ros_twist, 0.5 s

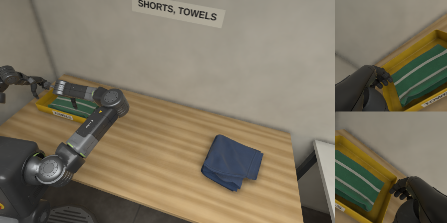R 531 -59 178, 7 3 -100, 99 -13 6, 69, tips 15 5 125, 21 89 125, 4 89 125, -13 89 122, -27 90 109. L 563 183 178, 6 -5 -100, -99 13 -6, 68, tips 15 -5 124, 21 -89 125, 4 -88 125, -13 -89 122, -28 -91 108. Base. Camera -308 -617 1010, 72 5 -69, 14 -99 8

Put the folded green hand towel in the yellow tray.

right_twist: {linear: {x: -0.065, y: -0.029, z: 0.022}, angular: {x: -0.01, y: -0.08, z: 0.03}}
right_gripper: {position: 0.087}
right_thumb: {thumb_x: 0.000, thumb_y: -0.014, thumb_z: 0.000}
right_index: {index_x: 0.000, index_y: 0.014, index_z: 0.000}
right_middle: {middle_x: 0.000, middle_y: 0.014, middle_z: 0.000}
right_ring: {ring_x: 0.000, ring_y: 0.015, ring_z: 0.000}
right_little: {little_x: -0.001, little_y: 0.017, little_z: -0.006}
left_twist: {linear: {x: -0.072, y: -0.007, z: 0.022}, angular: {x: -0.01, y: -0.08, z: 0.04}}
left_gripper: {position: 0.087}
left_thumb: {thumb_x: 0.001, thumb_y: 0.015, thumb_z: 0.000}
left_index: {index_x: 0.000, index_y: -0.014, index_z: 0.000}
left_middle: {middle_x: 0.000, middle_y: -0.015, middle_z: 0.000}
left_ring: {ring_x: 0.000, ring_y: -0.014, ring_z: 0.000}
left_little: {little_x: -0.001, little_y: -0.011, little_z: -0.004}
cmd_vel: {linear: {x: 0.000, y: 0.000}, angular: {z: 0.000}}
